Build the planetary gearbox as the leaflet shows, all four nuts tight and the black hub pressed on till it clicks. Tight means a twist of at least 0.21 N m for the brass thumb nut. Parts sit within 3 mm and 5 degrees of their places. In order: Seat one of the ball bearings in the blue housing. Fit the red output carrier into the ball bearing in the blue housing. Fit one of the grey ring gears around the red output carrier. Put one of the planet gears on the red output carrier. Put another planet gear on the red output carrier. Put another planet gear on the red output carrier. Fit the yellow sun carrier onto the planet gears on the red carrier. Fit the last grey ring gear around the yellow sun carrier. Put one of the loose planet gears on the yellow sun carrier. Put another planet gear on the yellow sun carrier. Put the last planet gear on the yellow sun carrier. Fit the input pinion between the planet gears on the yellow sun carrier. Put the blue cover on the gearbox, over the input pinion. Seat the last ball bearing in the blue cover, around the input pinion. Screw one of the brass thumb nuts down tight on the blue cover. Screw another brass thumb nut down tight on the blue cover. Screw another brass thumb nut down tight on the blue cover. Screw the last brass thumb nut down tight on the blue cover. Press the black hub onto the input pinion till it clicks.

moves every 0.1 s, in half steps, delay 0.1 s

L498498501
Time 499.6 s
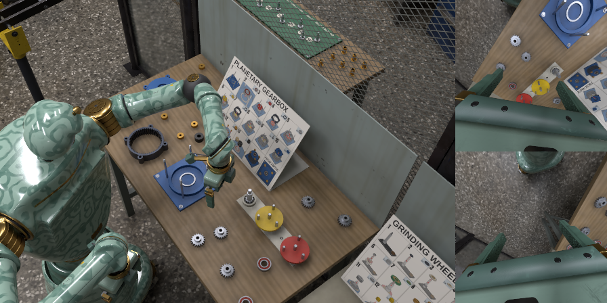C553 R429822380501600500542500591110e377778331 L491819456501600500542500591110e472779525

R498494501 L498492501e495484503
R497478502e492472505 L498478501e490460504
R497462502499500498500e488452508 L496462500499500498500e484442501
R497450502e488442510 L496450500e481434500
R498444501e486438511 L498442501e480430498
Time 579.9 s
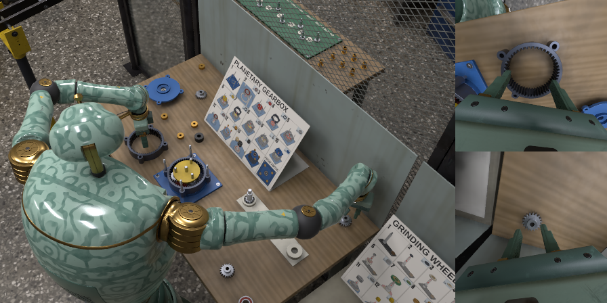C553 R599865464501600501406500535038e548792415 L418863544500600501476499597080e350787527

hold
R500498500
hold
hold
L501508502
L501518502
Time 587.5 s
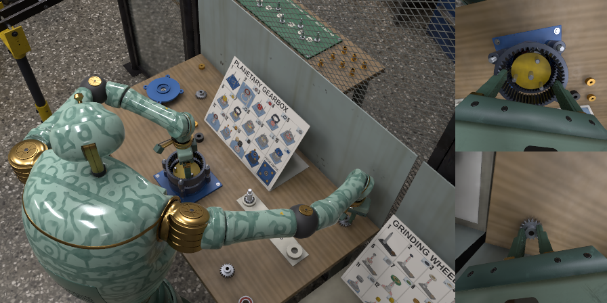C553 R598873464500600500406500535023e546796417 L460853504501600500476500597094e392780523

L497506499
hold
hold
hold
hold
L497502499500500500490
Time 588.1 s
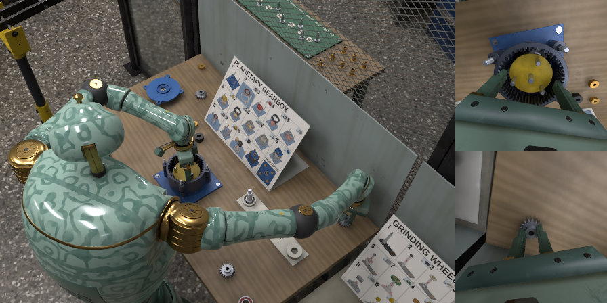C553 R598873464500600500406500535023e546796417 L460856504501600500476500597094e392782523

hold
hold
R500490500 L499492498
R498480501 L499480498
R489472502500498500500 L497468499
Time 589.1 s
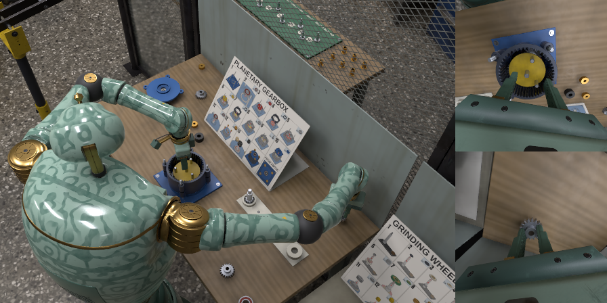C553 R591866466501600500405501531023e549791410 L457848506501600500476500597054e388776524

R412474530499484503500 L444476550
R406472531498484501500 L433480562501500502500
R404472532500484500500 L425488569
R403470533501482502500 L422496571
R401470535499482503500 L421506569
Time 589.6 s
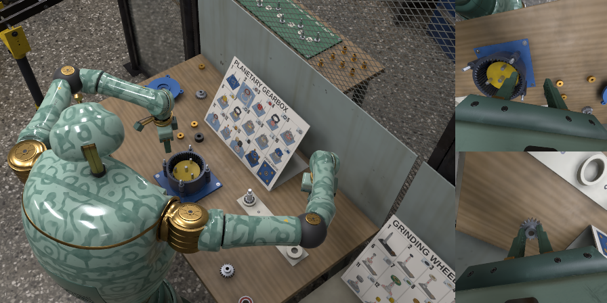C553 R568860474501600500402501518023e550787406 L441842522501600501476499597054e370773528

R402472536499484503500 L421512569
R404472535501484502500 L422514571
R403472533500482500500e498488537 L424514570
R403470533500482500500 L424514570
R401470535499484503500 L422514571
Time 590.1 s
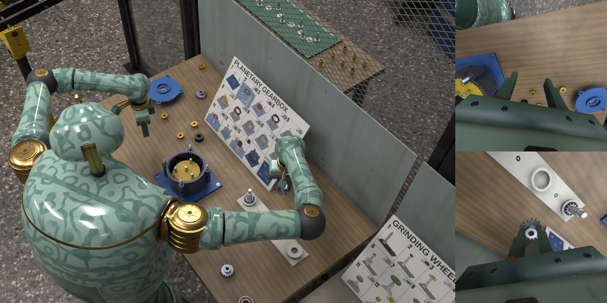C553 R541852483501600500400501501023e549785412 L420845541501600500476500597054e349777528

R404472535499484503500 L424514567
R403472533500482500500 L429514564
R404472532500482500500 L442510554
R404472532500484500500 L451508543
R404472532501484502500 L467506530
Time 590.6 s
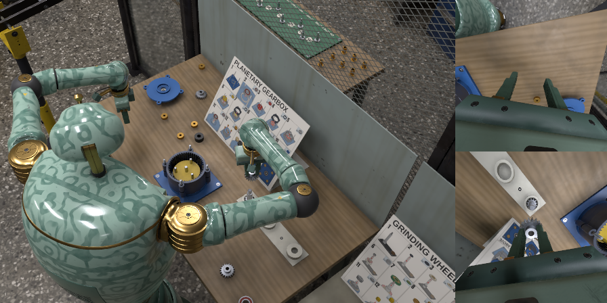C553 R514845493501600500401501485023e546783428 L400849560501600500476500597054e338780525

R403472533501482502500 L480502517
R403474533500484500500 L489500509
R403478533500484500500
R403484533501482502500
R401488535501482502500 L501498497
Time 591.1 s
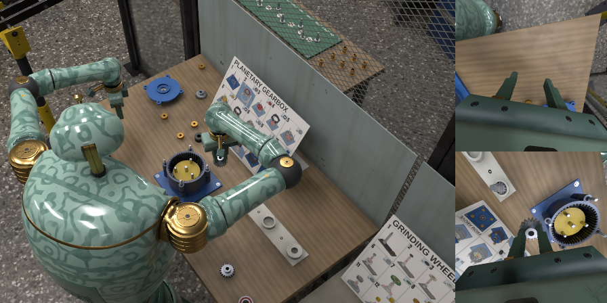C553 R488838502501600500405501469023e535780448 L395850565500600501476499597054e336781524

R402492532501484502500
R402494532501484502500
R404494532500482500500
R411496531502484499500
R423496525503488501500e437510535
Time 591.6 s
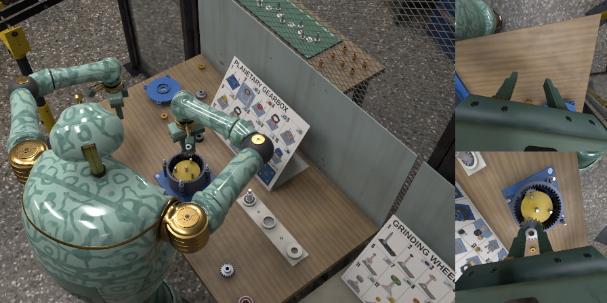C553 R460836512501600499411500454023e516778466 L395850565500600501476499597054e336781524

R439494520501490502500
R458496515501492502500
R473498510501494502500
R488498503
hold
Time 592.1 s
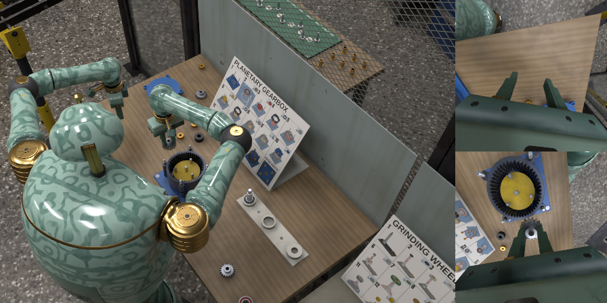C553 R445836517500600500416500446023e502779473 L395850565500600501476499597054e336781524

hold
R500498500
hold
hold
B500504493
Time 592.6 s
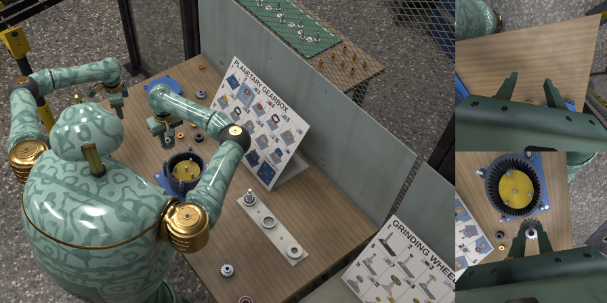C553 R444836518500600500416500446023e502780473 L395850565500600501476499597054e336781524

B500511483
B500518473
B501524463
B502529453
B502535444
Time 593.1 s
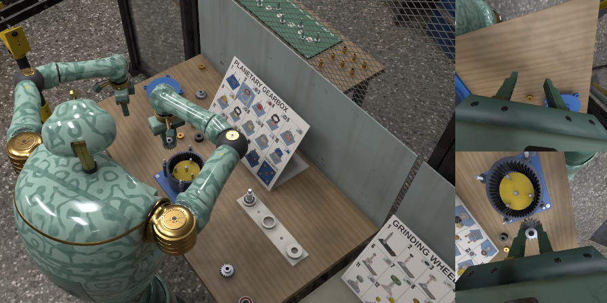C553 R447836518500600500411500454023e500780469 L402850570500600501486499599054e338781533

B502539439
B502544431
B503546428
B504548423
B503548423
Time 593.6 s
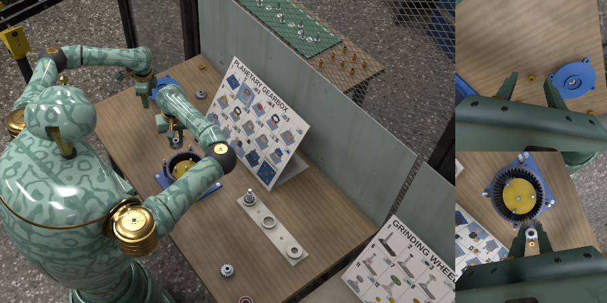C553 R452836518500600500402500479023e492780457 L422850579501600501512499599054e351781559

B503549423
B503548424
B503547426
B503543432
B503540437
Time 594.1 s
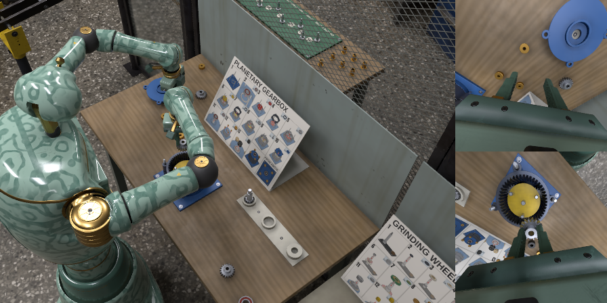C553 R459836516500600500400500508023e479780446 L448850583501600500540499592054e374781585

B502536444
B501530452
B501524462
B500518472
B500512481
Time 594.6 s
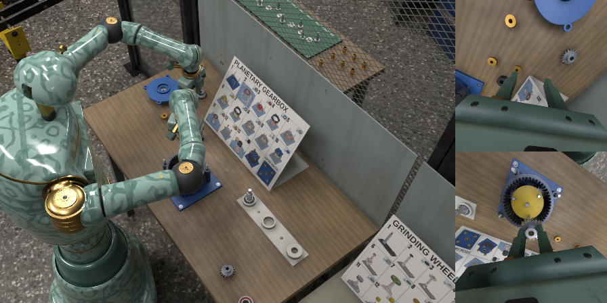C553 R463836513500600500403500526023e469780441 L464850582501600500556499583054e394781598

hold
hold
hold
hold
hold
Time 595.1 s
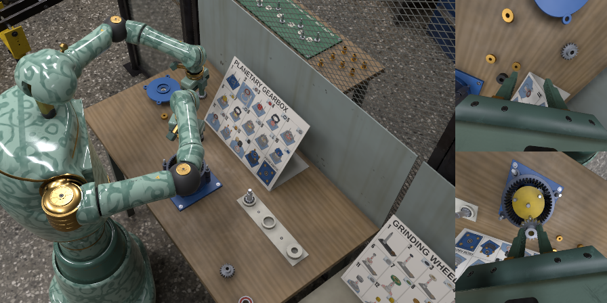C553 R463836513500600500404500528023e467780441 L466850581501600500558499581054e397781600

R500508500 L499502510
R501520497 L500504519500500500484
R500532500 L500510533
R500540500 L501518547
R499532498 L501524561
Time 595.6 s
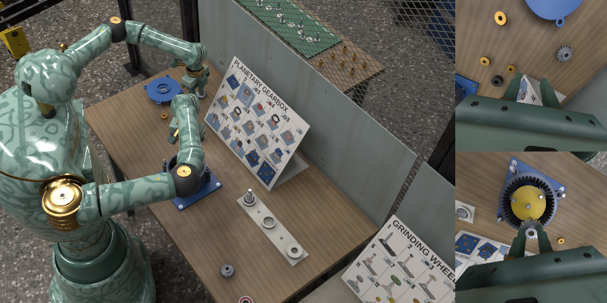C553 R463842513500600500404500528023e467783441 L467852587501600500558499581038e396782600

R499520498 L502528567
L502532567
L501536565
L499532555
L501526542
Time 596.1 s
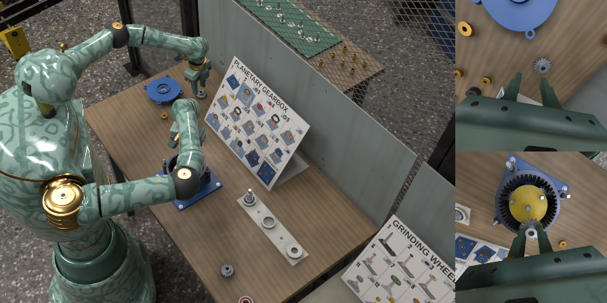C553 R463846513500600500404500528023e466786441 L467861605500600500558500581038e397787599

R499498498 L501518528
L501510516
hold
L501500502
hold
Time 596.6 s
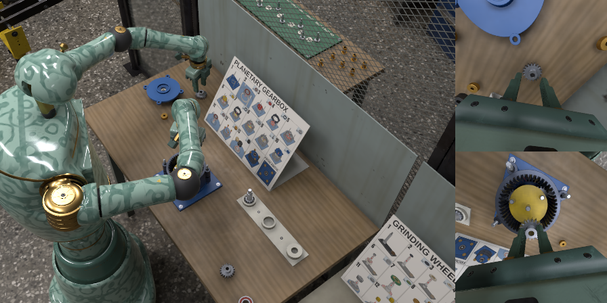C553 R463846513500600500404500528023e466786441 L468865611501600500558499581038e399790597

hold
hold
L497498499
hold
R499500498
hold
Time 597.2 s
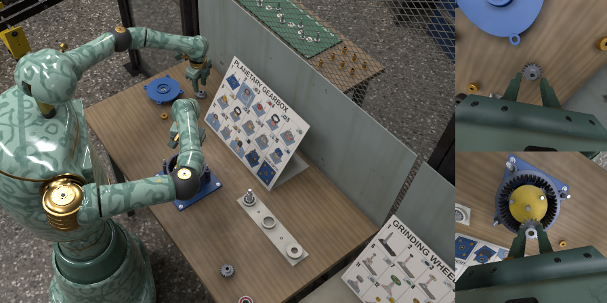C553 R463846513500600500404500528023e466786441 L468865611501600500558499581038e399790597

hold
hold
R501506497499500498500 L502506499
R501514494 L503516501
R501514497 L503528501
R499512498 L503534501
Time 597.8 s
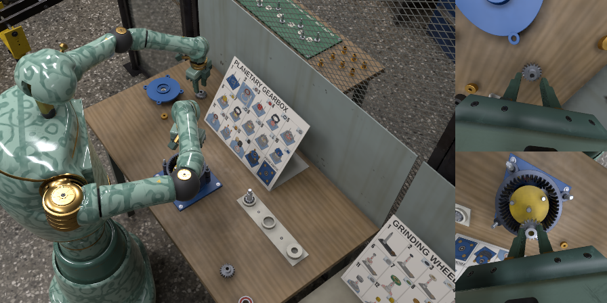C553 R464848512501600499404501528023e466787440 L468867611501600500558499581038e400791596

R500512500 L502526499
R500512500 L498516501500500500474
R497520499 L500506500
R499526498
R499524498
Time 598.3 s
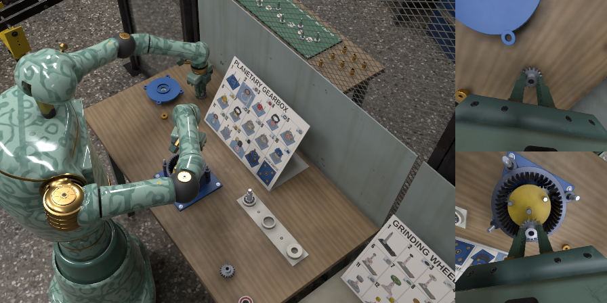C553 R464852512501600500404501528023e466790441 L469873611501600500558500581023e402795594

R499518498
R499510498499500498500
hold
hold
hold
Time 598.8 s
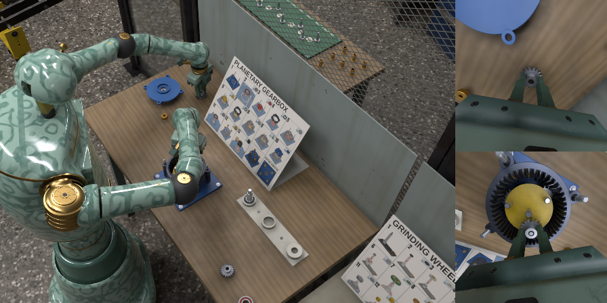C553 R464856513501600499404501528023e465793441 L469873611501600500558500581023e402795594

hold
hold
L501498497
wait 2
L500498500
hold
R499504498500500500515
R499504498500500500506
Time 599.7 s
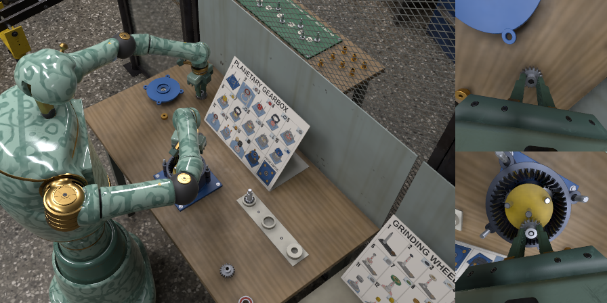C553 R464856513501600499404501528024e465793441 L469873611501600500558500581023e402795594

hold
hold
R499492498 L500492500
R499480498 L499482498
R500468496 L497472492
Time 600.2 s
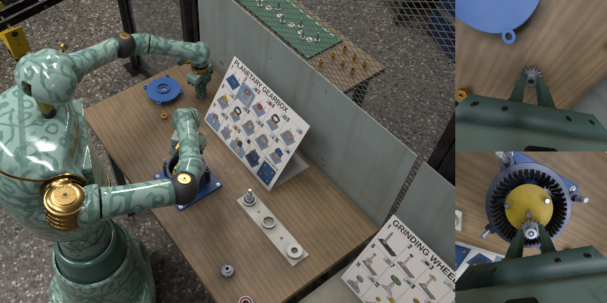C553 R464856512501600499404501528029e465793441 L469872611501600500558500581023e402795594

R502460492 L499466479
R505460482500498500509 L498462468500502500500e490474514
R508464476500496500500 L499462461e491472513
R513468461500494500500 L499458446498502501500
R518472443500492500500 L499452427498502501500
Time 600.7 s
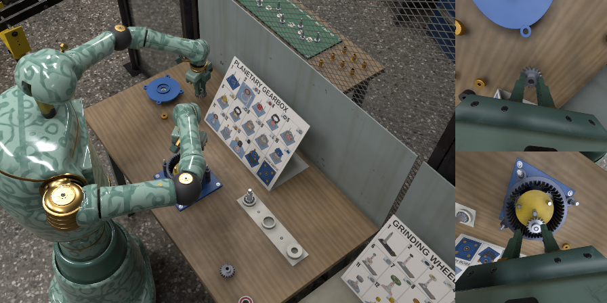C553 R465846508501600500403501526038e467786437 L469863604501600501559499581023e399789598

R527482423500490500500 L498446411500504500500
R531500407498488501500 L496448405
R534516400498488501500e503520404 L498454400498504501500
R534524400498488501500e495528403 L498462397498504501500
R535528402500488500500 L498468397498504501500
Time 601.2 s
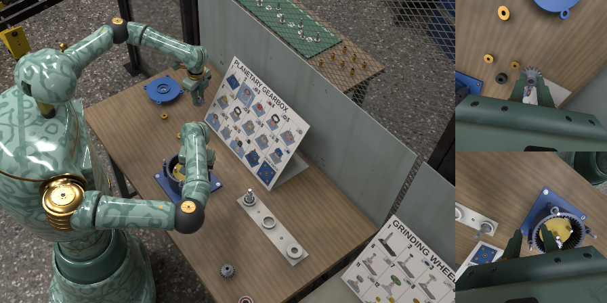C553 R474845485501600500401501516038e470786415 L468850579501600501562499579023e398782599

R535528402500488500500 L497470395498504501500
R532528401498486501500 L498470392500504500500
R532528401498486501500 L498470392500506500500e545474467
R533528403500488500500 L497472395
R533528403499488498500 L497472395498504501500
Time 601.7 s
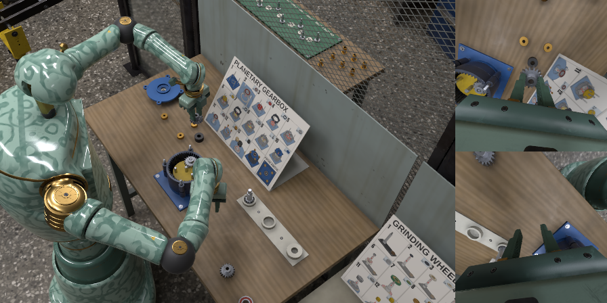C553 R483853457501600500400501503038e465792390 L467842550501600501565499576023e408776593

R534528400499488498500 L497474395
R535526402500488500500 L496480393500504500500
R531526404500488500500 L497488391500506500500
R530526410499488498500 L497500391
R528522421499490498500 L498510400499504498500
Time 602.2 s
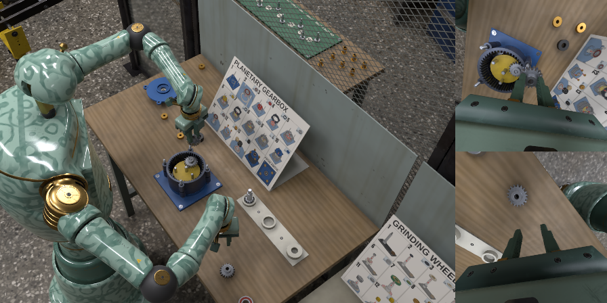C553 R493861431501600500400501492038e455794371 L466838520500600501568499574023e421771578

R522516434500492500500 L498522407499504498500
R515512453500494500500 L497526421497504499500
R509508470 L496524438
R505502485499498498500 L499518461
R501500494 L499512479
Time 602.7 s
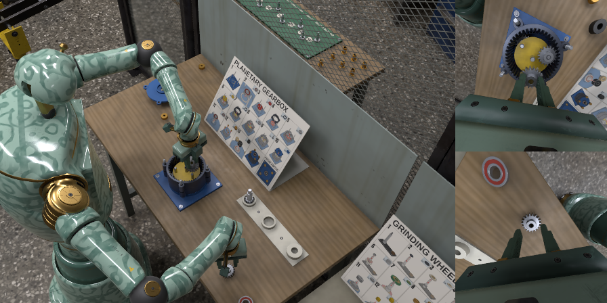C553 R498865416501600500401501486038e449794365 L466844498501600500570500572023e431775561

L499508491500502500500
hold
hold
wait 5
R499506503 L496506500
R498516504 L496514500500498500500
